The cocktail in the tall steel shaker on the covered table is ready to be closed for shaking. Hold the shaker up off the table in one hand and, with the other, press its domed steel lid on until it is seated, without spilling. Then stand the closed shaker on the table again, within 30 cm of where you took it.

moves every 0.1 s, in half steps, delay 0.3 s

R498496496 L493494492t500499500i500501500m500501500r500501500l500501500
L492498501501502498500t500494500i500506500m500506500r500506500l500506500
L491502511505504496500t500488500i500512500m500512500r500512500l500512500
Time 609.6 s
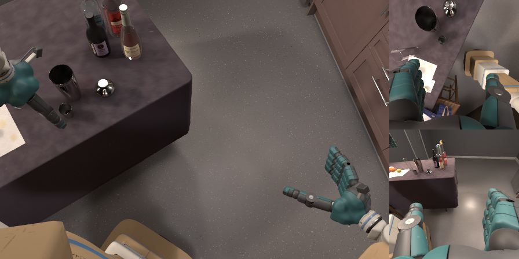C569 R600747308446540574582509556156t500404681i543593684m514593684r486593684l457593684e570704211 L391725353499600499585500447156t500597680i543407683m514407683r486407683l457407683e324638309

L491510525509506495500t500488500i500512500m500512500r500512500l500512500
L491514538510510493500t500489500i500511500m500511500r500511500l500511500
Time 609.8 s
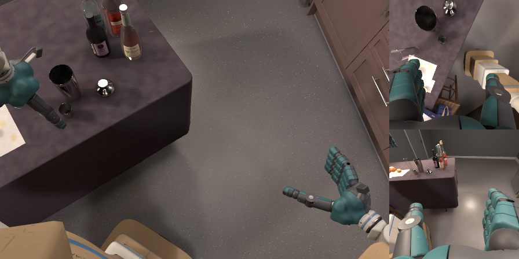C569 R600748308446540574582509556156t500404681i543593684m514593684r486593684l457593684e570704211 L391725353499600499585500447156t500596680i543407684m514407684r486407684l457407684e324638309

R497496498 L488522549513514490500t500490499i500511500m500511500r500511500l500511500
L488528559517516488500t500490500i500511500m500511500r500511500l500511500
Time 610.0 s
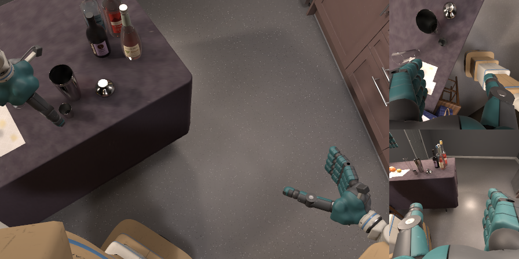C569 R601748308446540574582509556156t500404681i543593684m514593684r486593684l457593684e570704211 L390726355500600501584500446153t500592681i543412684m514412684r486412684l457412684e323639309

L488530564518514486500t500490500i500504500m500504500r500504500l500504500
L492530567518514486500t500497500i500504500m500504500r500504500l500504500
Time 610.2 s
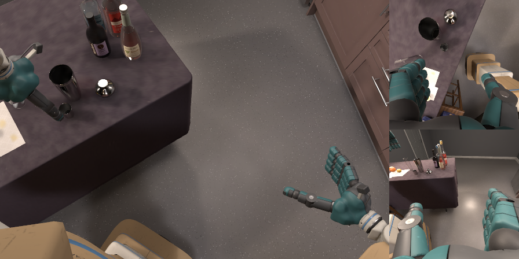C569 R601748308446540574582509556156t500404681i543593684m514593684r486593684l457593684e570704211 L390729361504600505581499441136t500583681i543421684m514421684r486421684l457421684e322644309

L492532567518514486500t500497500i500503500m500503500r500503500l500503500
L493534568519514485500t500501500i500499500m500499500r500499500l500499500
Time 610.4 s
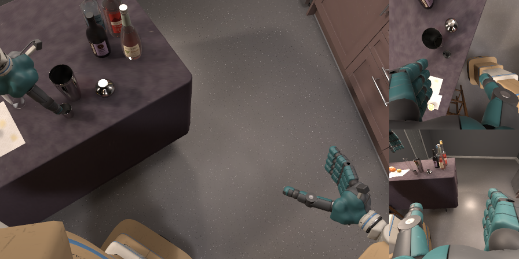C569 R600747308446540574582509556156t500404681i543593684m514593684r486593684l457593684e570704211 L389733369510599511577499436124t500578681i543428684m514428684r486428684l457428684e321649308

L495534569521514483500t500496500i500501500m500501500r500501500l500501500
L496532568519512482500t500499500i500501500m500501500r500501500l500501500
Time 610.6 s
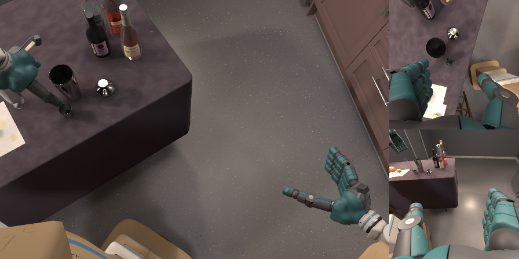C569 R600747308446540574582509556156t500404681i543593684m514593684r486593684l457593684e570704211 L388737377516597516573499432120t500575681i543429684m514429684r486429684l457429684e321657307

L498530562518510483500t500498500i500501500m500501500r500501500l500501500
L501528554515508487500t500491501i500504500m500504500r500504500l500504500
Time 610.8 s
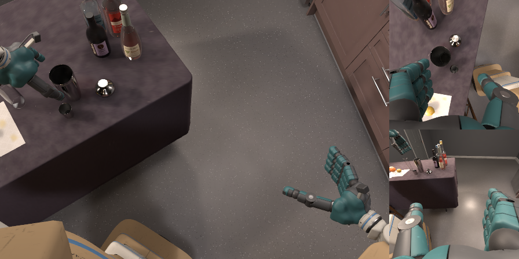C569 R600747308446540574582509556156t500404681i543593684m514593684r486593684l457593684e570704211 L388741385523595521569499428120t500575681i543429684m514429684r486429684l457429684e321665306

L504522541513506490500t500499500i500500499m500500499r500500499l500500499
L504514528512506491500t500493500i500503500m500503500r500503500l500503500
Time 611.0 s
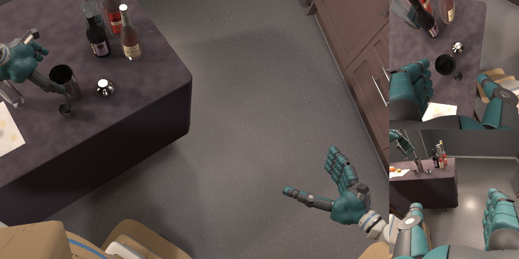C569 R600747308446540574582509556156t500404681i543593684m514593684r486593684l457593684e570704211 L388745392530592525566499425118t500574681i543430684m514430684r486430684l457430684e322673306

L502506517t500502499i500499500m500499500r500499500l500499500
L502500504504500498500
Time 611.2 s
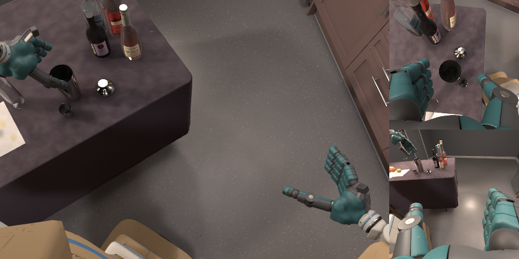C569 R600747308446540574582509556156t500404681i543593684m514593684r486593684l457593684e570704211 L388748398536589528563499422114t500571681i543431684m514431684r486431684l457431684e325679306

L500496497i500499500m500499500r500499500l500499500
hold
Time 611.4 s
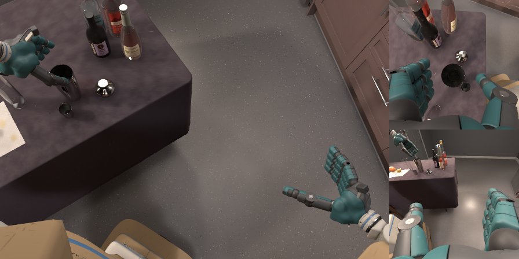C569 R600747308446540574582509556156t500404681i543593684m514593684r486593684l457593684e570704211 L388750401539587530561500421112t500569681i543432683m514432683r486432683l457432683e326683306

hold
hold
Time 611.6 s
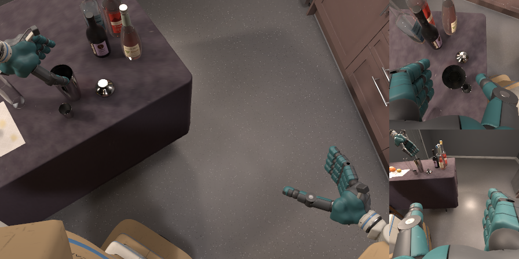C569 R600747308446540574582509556156t500404681i543593684m514593684r486593684l457593684e570704211 L389750402540587530561500421113t500570681i543431684m514431684r486431684l457431684e327684307

L501494496
L501492496
L499492494
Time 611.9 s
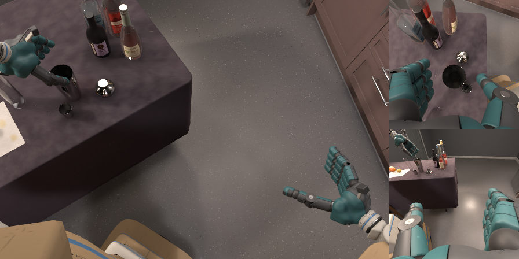C569 R600747308446540574582509556156t500404681i543593684m514593684r486593684l457593684e570704211 L388750402539587531561500421114t500571680i543431684m514431684r486431684l457431684e327684306

hold
hold
